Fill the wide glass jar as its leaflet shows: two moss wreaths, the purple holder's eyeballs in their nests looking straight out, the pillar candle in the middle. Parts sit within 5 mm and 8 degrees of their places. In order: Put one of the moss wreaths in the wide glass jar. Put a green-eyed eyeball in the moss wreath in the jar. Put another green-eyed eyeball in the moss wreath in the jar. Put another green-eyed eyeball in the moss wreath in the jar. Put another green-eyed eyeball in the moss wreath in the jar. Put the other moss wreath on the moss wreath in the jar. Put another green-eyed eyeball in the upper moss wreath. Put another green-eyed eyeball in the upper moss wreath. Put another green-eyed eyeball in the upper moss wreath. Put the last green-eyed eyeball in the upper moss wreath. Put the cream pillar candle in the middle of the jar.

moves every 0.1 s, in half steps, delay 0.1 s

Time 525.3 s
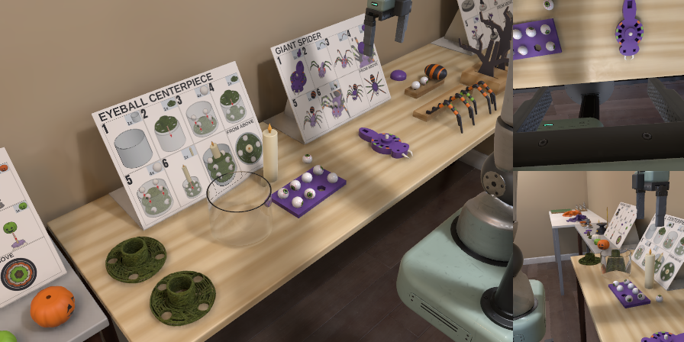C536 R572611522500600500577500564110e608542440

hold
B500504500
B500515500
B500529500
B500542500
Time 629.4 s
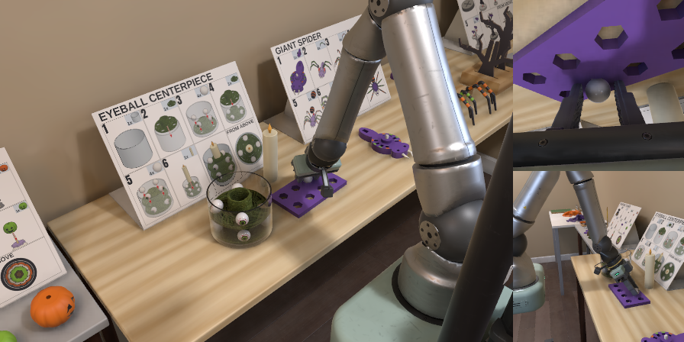C536 R526691500487582555403500477035e554558443

R500500500500500500465
hold
hold
hold
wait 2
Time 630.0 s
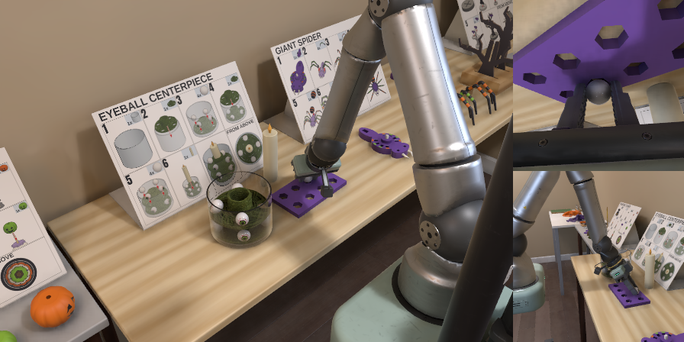C536 R526691500487582555403500477027e554558443

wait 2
R502490499
R501478497500502500500
R499456494495510503500
R495442489491518504500
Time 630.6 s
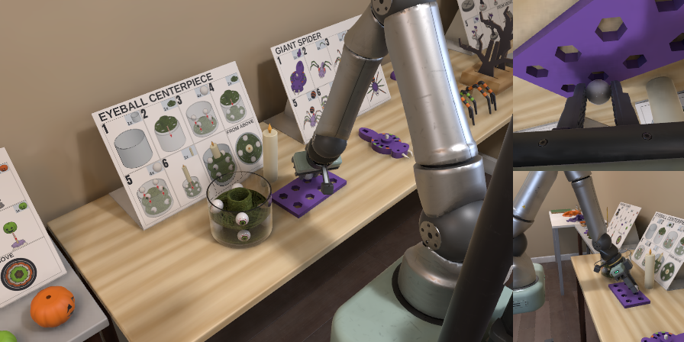C536 R526688499488583555402500479027e555556440

R492452488492518506500
R491472491494514505500
R495484494493512504500
R496486491492512502500
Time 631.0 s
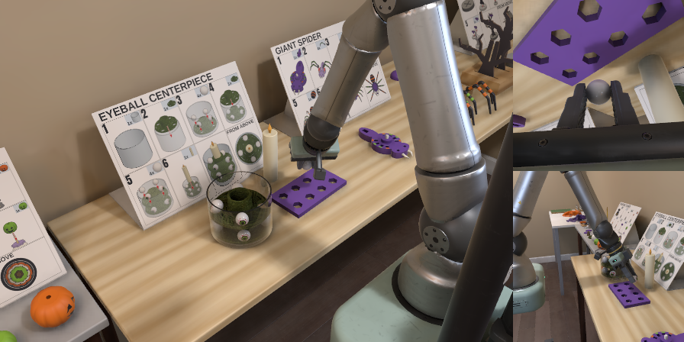C536 R525678497490585551401494491027e552550427

R491484491495512503500
R489480496497512504500
R494480496497514504500e509492487
R492484493493514504500e520492495
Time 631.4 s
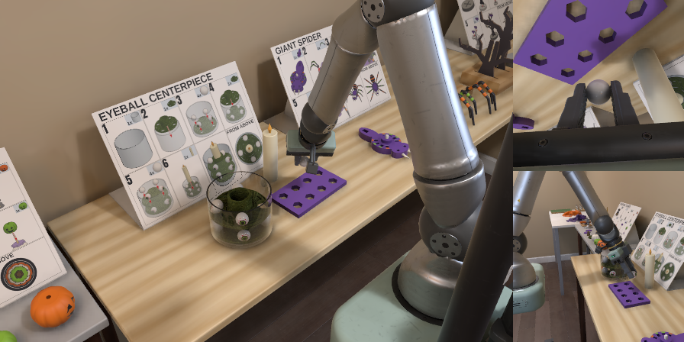C536 R523674496493587549400492500027e546549419

R493486490493512504500e522492500
R493486490493512504500e528492502
R480472478487528506500
R457456459478554511500
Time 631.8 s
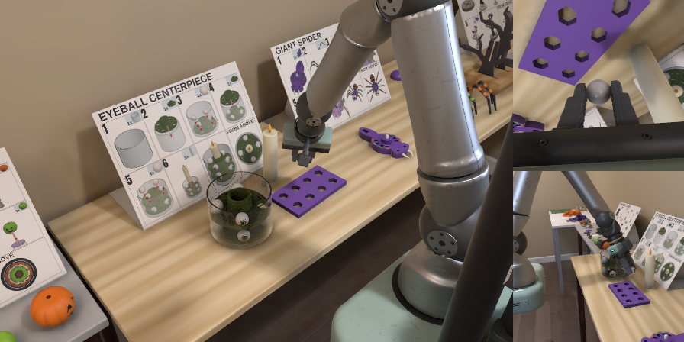C536 R521671494496589545401489512027e551548419

R441452438475570512500
R431460427476576510500
R428472426478578506500
R425486425480578501500
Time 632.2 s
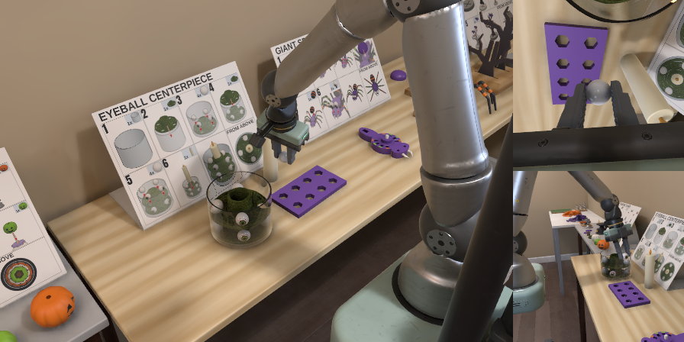C536 R508661480507596528422488562027e554546415

R426498427483576497500
R430506430488574493500
R446510444492562493500
R462512463495542494500
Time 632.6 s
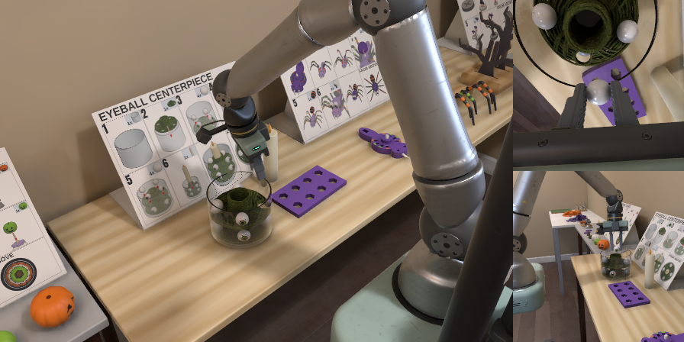C536 R493661464521597510467498595027e542550416

R481508480496522497500
R492504493
R499500498
R500500500500500500500
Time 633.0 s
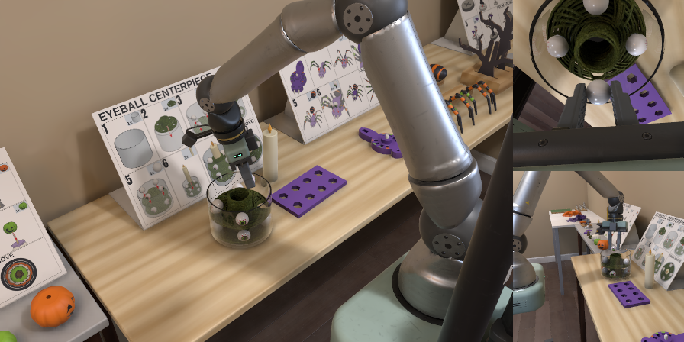C536 R489662460524597504482500598027e537553417

hold
R505504502
R510512502
R519524502
R526538503
R526544503
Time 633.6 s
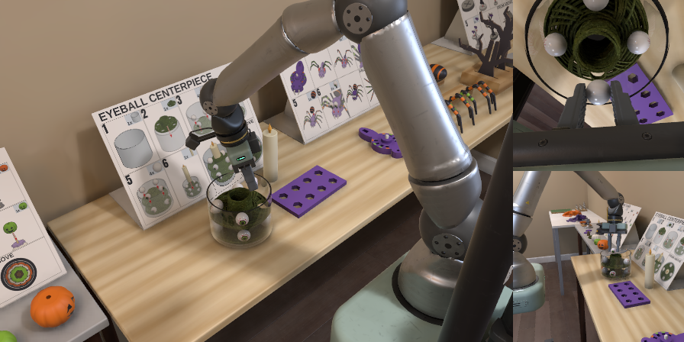C536 R491665461524597504482500598027e537553418

R519542502
R512538501
R507532501
R504524500500502500500
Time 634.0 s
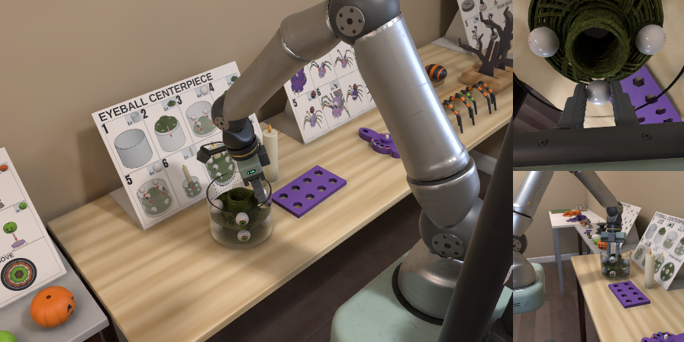C536 R495674461524597504482500598027e535555420

R500516500
R498510501
hold
R500502500
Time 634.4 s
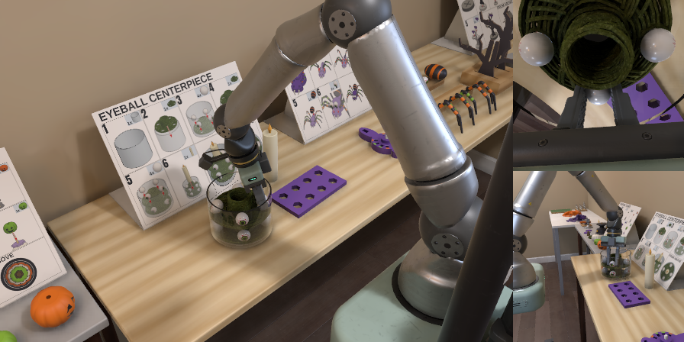C536 R496678461524597504482500598027e533556422

hold
hold
hold
R500500500
R500498500
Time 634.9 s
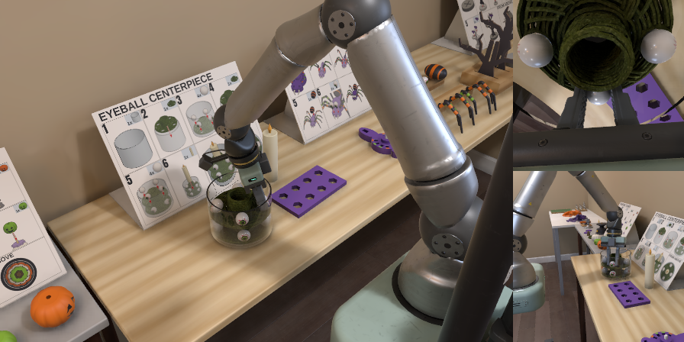C536 R496678461524597504482500598027e533556422

hold
R500500500500500500510
R500500500500500500508
R500500500
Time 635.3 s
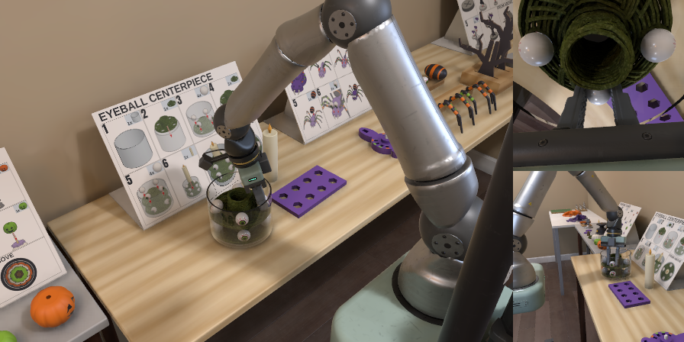C536 R496678461524597504482500598029e533556422

hold
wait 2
R500494500
R497484499
R491464500
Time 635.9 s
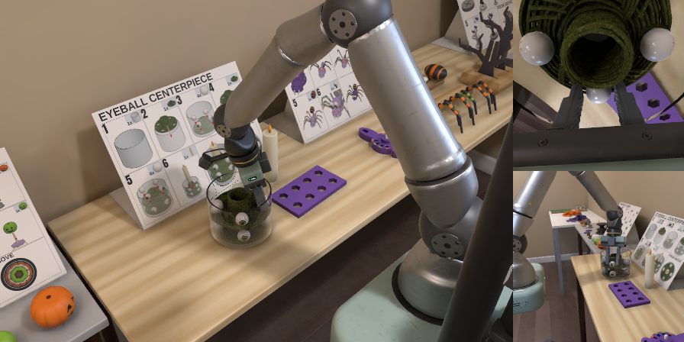C536 R496677461524597504482500598035e533556421

R488442503501504502500
R490420516504518505500
R493406535506532508519
R504412563507548514500
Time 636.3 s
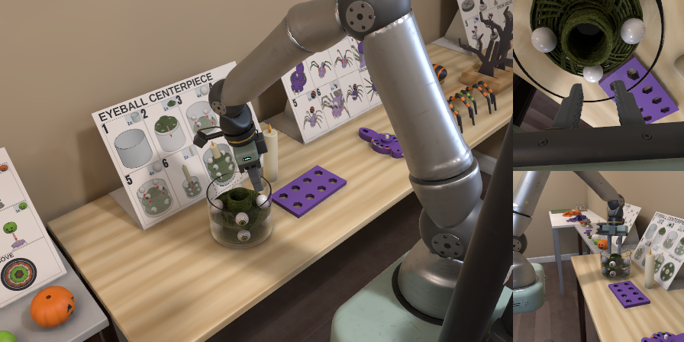C536 R493663463522597504492498600035e538552418

R516428588508560516500
R523450607506566517500
R526470616504568518500
R526490616503566516500e489520546
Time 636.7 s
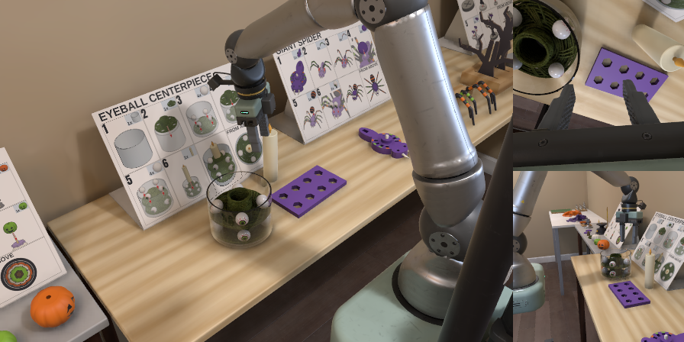C536 R497648484511599501537495593054e544550420

R524504608503560514500e484526550
R517510581501544511500e490524543
R512510552500528509500e494516529
R505506524500514504500
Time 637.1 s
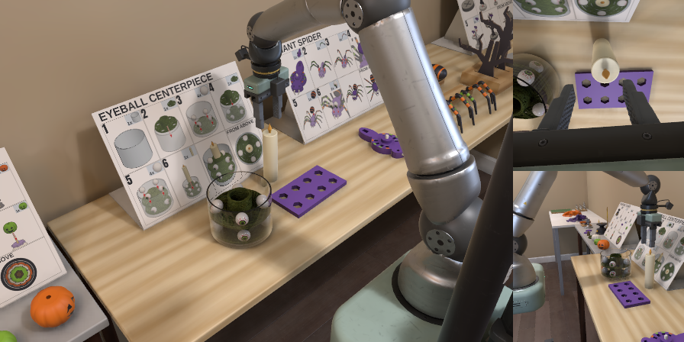C536 R502649504501600500571499571054e542556431

hold
hold
hold
hold
R500510500
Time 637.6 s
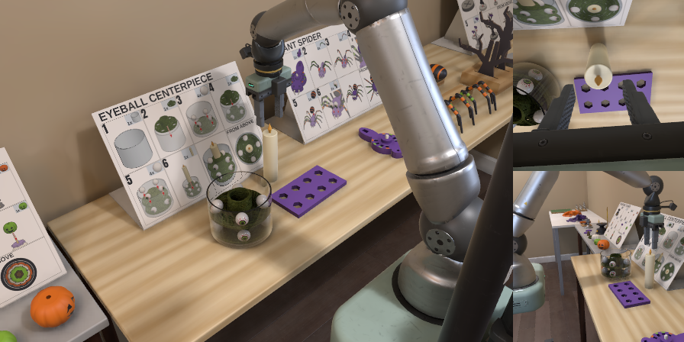C536 R502650506500600500573500568054e541557432

R500522500
R498540501
R500552500
R500560500
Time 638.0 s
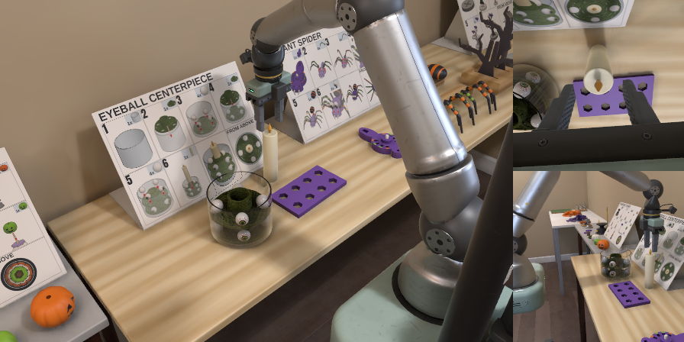C536 R502654506500600500573500568054e540558434

R500556500
R500542500
R499528498
R499514498
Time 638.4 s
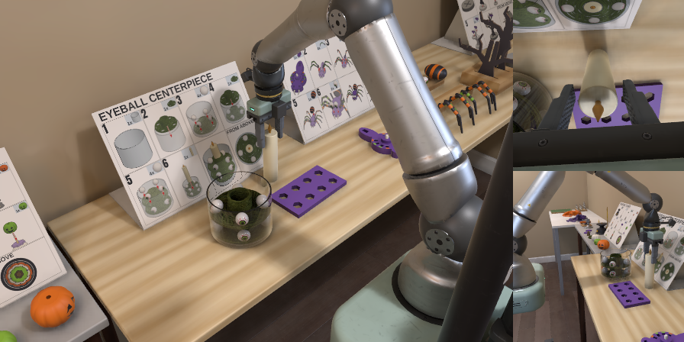C536 R502666506500600500573500568054e537561437

hold
hold
R500498500502500499460
R500500500502500499460
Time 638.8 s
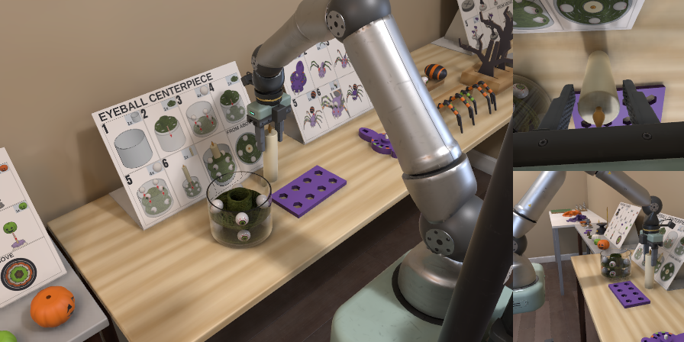C536 R502668506500600500573500568054e537562438

R500500500500500500460
R500500500498500501490
R500500500500500500490
R500500500500500500490
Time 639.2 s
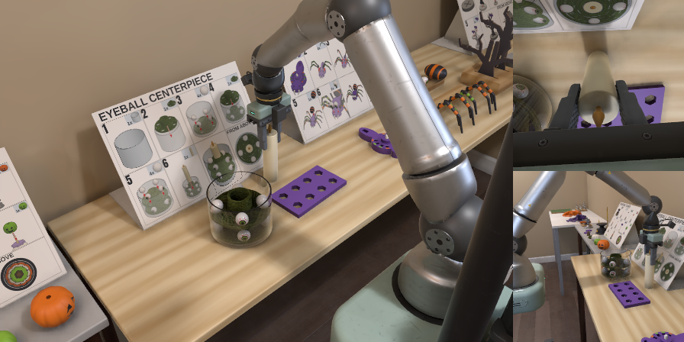C536 R502668506500600500573500568038e537561438

hold
hold
hold
hold
R500488500
